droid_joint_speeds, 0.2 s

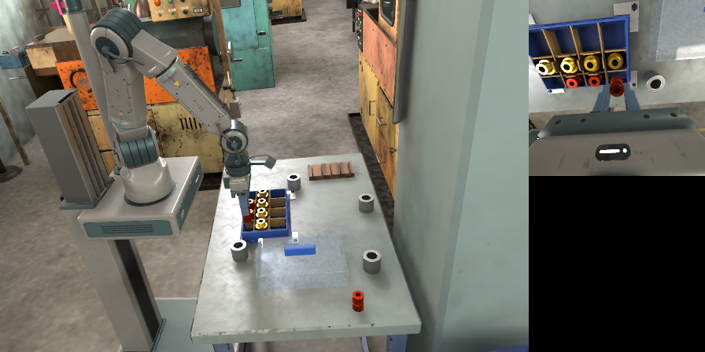R joints 63 22 49 136 -32 33 7, 377 -112 99, 0 0 -100, 7 -100 0, 24. Torso joints 567. Base. Camera 598 -1079 796, -14 84 -52, 99 9 -11

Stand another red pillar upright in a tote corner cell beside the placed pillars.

[-0.04, 0.03, -0.05, 0.00, -0.05, -0.03, 0.03, 0.83, 0.000, 0.000, 0.000, 0.00]
